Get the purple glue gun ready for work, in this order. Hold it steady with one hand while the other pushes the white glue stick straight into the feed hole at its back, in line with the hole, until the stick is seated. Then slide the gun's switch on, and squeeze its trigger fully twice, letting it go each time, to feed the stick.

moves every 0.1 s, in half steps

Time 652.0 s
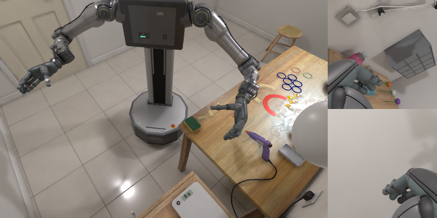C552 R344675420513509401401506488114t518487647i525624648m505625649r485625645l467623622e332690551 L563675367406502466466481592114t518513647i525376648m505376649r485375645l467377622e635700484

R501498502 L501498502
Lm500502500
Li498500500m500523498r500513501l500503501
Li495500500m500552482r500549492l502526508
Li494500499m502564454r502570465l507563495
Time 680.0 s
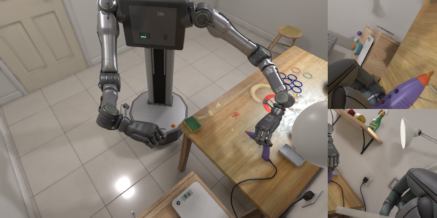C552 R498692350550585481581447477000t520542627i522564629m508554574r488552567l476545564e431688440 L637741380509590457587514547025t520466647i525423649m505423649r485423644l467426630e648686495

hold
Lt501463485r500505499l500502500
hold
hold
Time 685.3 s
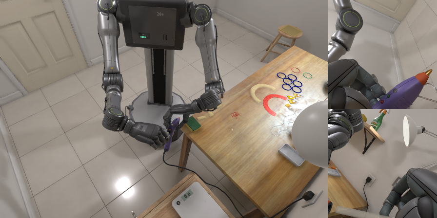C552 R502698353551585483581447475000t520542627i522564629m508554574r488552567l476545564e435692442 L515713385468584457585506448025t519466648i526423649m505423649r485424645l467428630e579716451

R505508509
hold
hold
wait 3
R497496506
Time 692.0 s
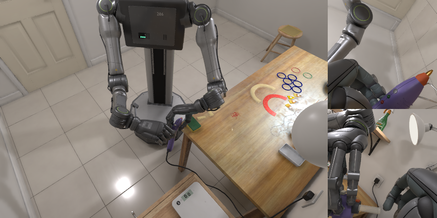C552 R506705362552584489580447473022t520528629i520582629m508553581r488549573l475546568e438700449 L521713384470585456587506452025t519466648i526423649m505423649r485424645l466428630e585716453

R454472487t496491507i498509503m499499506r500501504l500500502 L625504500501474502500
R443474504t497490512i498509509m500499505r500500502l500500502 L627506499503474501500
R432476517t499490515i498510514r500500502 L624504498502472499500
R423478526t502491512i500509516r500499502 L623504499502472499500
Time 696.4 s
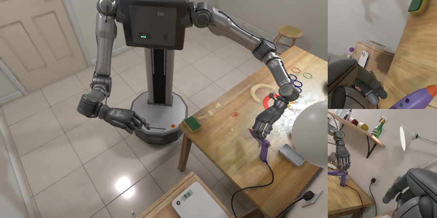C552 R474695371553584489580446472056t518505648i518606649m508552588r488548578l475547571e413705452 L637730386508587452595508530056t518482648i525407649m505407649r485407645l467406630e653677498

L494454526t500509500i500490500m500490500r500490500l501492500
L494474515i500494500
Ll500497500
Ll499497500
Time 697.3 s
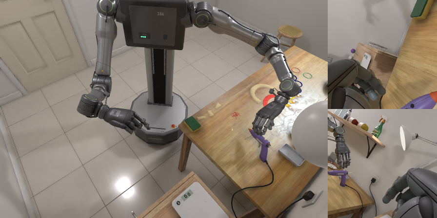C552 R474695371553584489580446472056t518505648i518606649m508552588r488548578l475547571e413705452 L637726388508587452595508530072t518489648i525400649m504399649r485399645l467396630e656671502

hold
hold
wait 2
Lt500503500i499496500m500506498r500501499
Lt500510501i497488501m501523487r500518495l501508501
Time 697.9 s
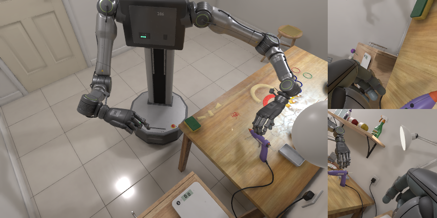C552 R474695371553584489580446472056t518505648i518606649m508552588r488548578l475547571e413705452 L637726388508587452595508530072t518490648i525399649m504400649r485399645l467396630e656671502

Lt500518500i495482500m502545462r502546473l504534495
Lt500519499i494483499m502540452r503549450l508557468
Lt500514498i496489498m502523456r502532446l506546446
Li498495498r501509466l503520450
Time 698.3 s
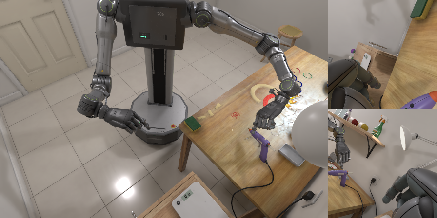C552 R474695371553584489580446472056t518505648i518606649m508552588r488548578l475547571e413705452 L637726388508587452595508530079t518509648i519379649m506446606r487449606l474446612e656671502

Lm501501490r501501483l500500472
Lm500500496l500500494
L498498501501498502500t500499500i500506501r500500495l500500497
L498494501504488507500t500495501i500510501
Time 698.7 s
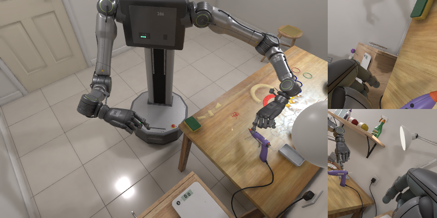C552 R474695371553584489580446472056t518505648i518606649m508552588r488548578l475547571e413705452 L637726388508587452595508530082t518513647i518378648m507448589r488453580l474455573e656671502

L499490498507478517500t500492501i500512501
L499486498510470522500t500490501
L501484497512466525500t500489500i500507500
L499484498512466525500t500498500i500503500
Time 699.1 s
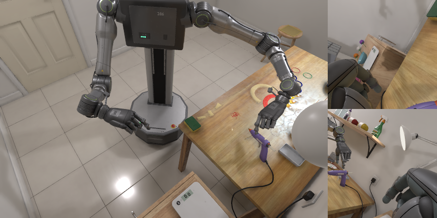C552 R474695371553584489580446472056t518505648i518606649m508552588r488548578l475547571e413705452 L637725388505591458588516545064t518501648i518390649m507448588r488453578l474454571e656670502

L501484497511466524500t500490501i500514501m500500498r500499499l501500498
L499486498511466524500t500499500i500501500m501500500r500499500l501500500
L501486497513466523500t500497500
L501486497512464525500t500500499i500498500m500500501r500500501
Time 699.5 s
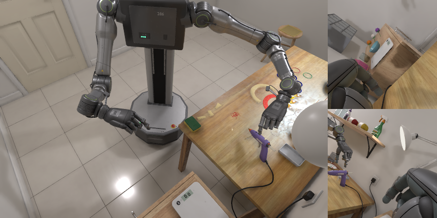C552 R474695371553584489580446472056t518505648i518606649m508552588r488548578l475547571e413705452 L637723387500594465575523561055t518496649i518397649m508448588r488452578l475454571e657668503

L501486497512466525500i500498500
L501486497511466524500t500499500
L501486497511466524500
L502486499511466524500
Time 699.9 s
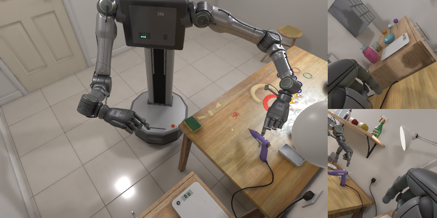C552 R474695371553584489580446472056t518505648i518606649m508552588r488548578l475547571e413705452 L637721387491596472555528579057t518496648i518394649m507448588r488452579l475454571e657667504

L502486499512464525500
L502486499514466525500
L500486500514466525500
L500486500511466524500
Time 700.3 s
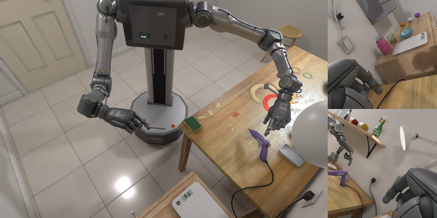C552 R474695371553584489580446472056t518505648i518606649m508552588r488548578l475547571e413705452 L637719386482596477532528590057t518495648i518394649m507448588r488452579l475454571e658665505

L500488500511466524500
L502494499511464524500
L501500497511464524500
L501508497512466525500
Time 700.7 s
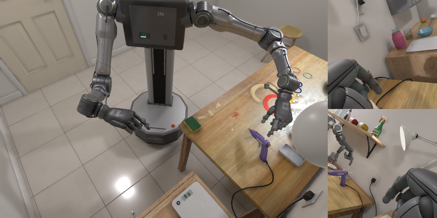C552 R474695371553584489580446472056t518505648i518606649m508552588r488548578l475547571e413705452 L637719386473594479508524597057t518495648i518394649m507448588r488452579l475454571e658664506

L501514497512466525500
L503522496514466525500
L501526497513466523500
L501528497513466523500
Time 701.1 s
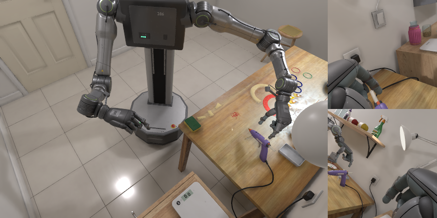C552 R474695371553584489580446472056t518505648i518606649m508552588r488548578l475547571e413705452 L637722385463591480485516598057t518495648i518394649m507448588r488452579l475454571e657668506

L501526497510466522500
L500518500507476517500
hold
hold
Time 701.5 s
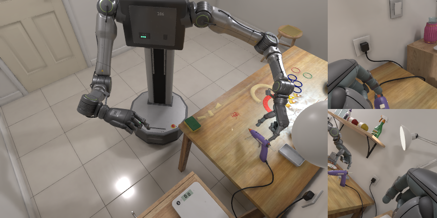C552 R474695371553584489580446472056t518505648i518606649m508552588r488548578l475547571e413705452 L637726384457587478470509595057t518495648i518394649m507448588r488452579l475454571e656672506

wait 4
L496496502
hold
hold
hold
L496506505
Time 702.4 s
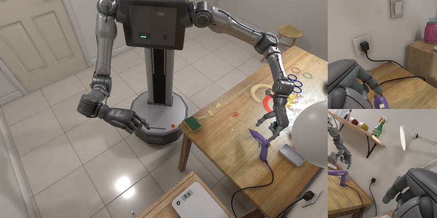C552 R474695371553584489580446472056t518505648i518606649m508552588r488548578l475547571e413705452 L637726384457587478469508595057t518495648i518394649m507448588r488452579l475454571e656672506

L494514510
L491516516502498499500
L492512518
L492506518
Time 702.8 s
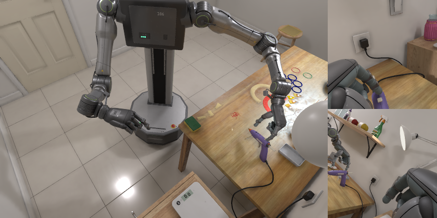C552 R474695371553584489580446472056t518505648i518606649m508552588r488548578l475547571e413705452 L636729386457588478468508595057t518495648i518394649m507448588r488452579l475454571e656674508

L495506516
L494508515
L495510512
L494514510
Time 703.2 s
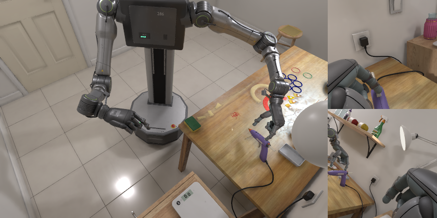C552 R474695371553584489580446472056t518505648i518606649m508552588r488548578l475547571e413705452 L636730388457588478468508594058t518495648i518391649m507448588r488452579l475454571e656674510

L495518512
L495522512i499504501
L495526512
Li499508501
